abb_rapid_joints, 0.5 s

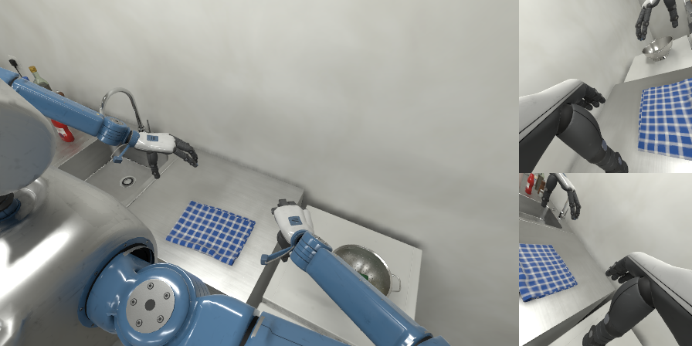R joints 107 88 -139 139 22 -24 52, 514 -287 300, 22 16 -96, 78 56 27, 136, tips 22 -15 175, 30 148 177, 6 149 178, -18 150 173, -40 146 147. L joints 114 63 -147 125 12 -8 72, 599 220 292, 16 -20 -97, -62 74 -26, 136, tips 21 16 175, 30 -148 177, 5 -149 178, -18 -150 173, -40 -147 146. Torso joints 637. Camera -10 -437 1149, 63 29 -72, 45 -89 3
T_ROB_R: MoveAbsJ [107.2,88.1,-139.1,139.0,22.4,-24.0,52.4], vmax, fine, tool0;
T_ROB_R: g_MoveTo 136.3;
T_ROB_R: Set_thumb [21.7,-15.2,175.0];
T_ROB_R: Set_index [29.5,148.3,176.8];
T_ROB_R: Set_middle [5.6,149.4,178.3];
T_ROB_R: Set_ring [-17.7,149.6,172.9];
T_ROB_R: Set_little [-39.7,145.8,146.5];
T_ROB_L: MoveAbsJ [114.1,63.3,-147.0,125.0,12.1,-8.5,71.9], vmax, fine, tool0;
T_ROB_L: g_MoveTo 136.3;
T_ROB_L: Set_thumb [21.0,15.5,175.0];
T_ROB_L: Set_index [29.5,-148.4,176.6];
T_ROB_L: Set_middle [5.5,-148.7,177.7];
T_ROB_L: Set_ring [-17.8,-150.1,172.7];
T_ROB_L: Set_little [-40.2,-147.2,145.5];
Set_torso [636.7];

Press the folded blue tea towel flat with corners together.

Stop;
